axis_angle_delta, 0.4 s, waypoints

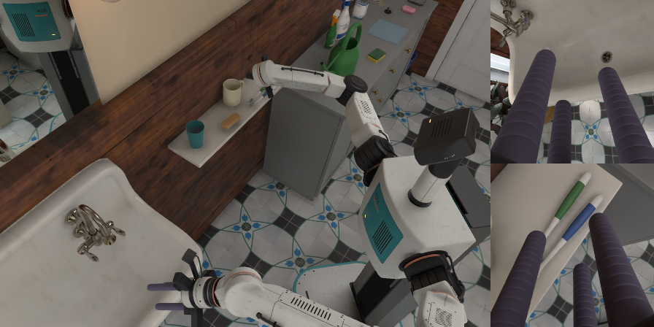R 349 -761 1103, -19 -63 -75, -71 -44 55, 46. L 807 163 1270, 79 -29 -53, -56 -70 -45, 46. Camera 699 531 2243, -13 -60 -79, -99 16 5

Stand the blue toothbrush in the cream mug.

right position: -2.4 -2.4 -5.2; rotation: -0.04 0.38 -0.92 6.4
left position: 0.0 0.0 0.0
